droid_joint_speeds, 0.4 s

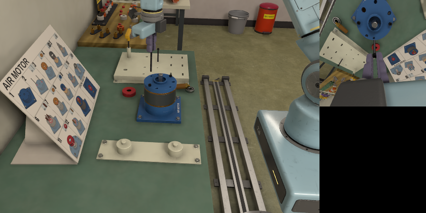R joints 58 39 48 98 -53 69 -166, 525 -228 202, 0 0 -100, 51 86 0, 8. Torso joints 585. Base. Camera 463 624 574, 3 -81 -58, -100 -5 2

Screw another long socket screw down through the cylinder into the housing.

[-0.06, 0.05, -0.07, 0.06, -0.07, -0.11, 0.13, 1.00, 0.000, 0.000, 0.000, 0.000]
